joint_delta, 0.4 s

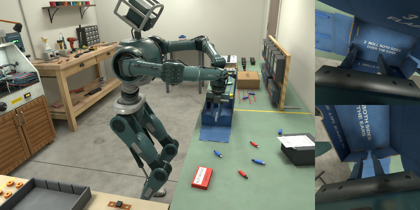R joints 94 36 -107 94 96 -78 -34, 468 -162 77, -7 0 -100, 100 0 -7, 27. L joints 94 15 -105 86 -85 76 -110, 472 19 89, 1 0 -100, -1 -100 0, 60. Torso joints 372. Base. Camera 515 -1284 607, -28 88 -39, 96 27 -8

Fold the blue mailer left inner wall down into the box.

R495499498493499503498502 L535665485593511511421442 T497 B500500500
